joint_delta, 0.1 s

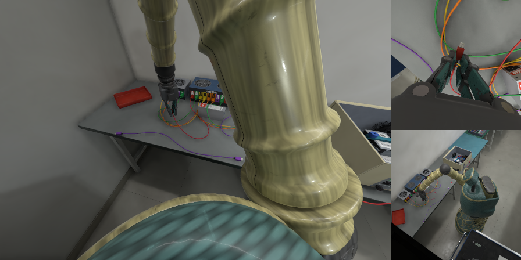R joints 152 -11 -3 112 18 -42 -8, 679 -177 86, -1 0 -100, -7 -100 0, 12. Torso joints 478. Base. Head -27 46. Camera 122 -36 527, 61 -31 -72, -45 -89 0

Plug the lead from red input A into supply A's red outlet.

R452490470418518463594488 B500500500 E501500
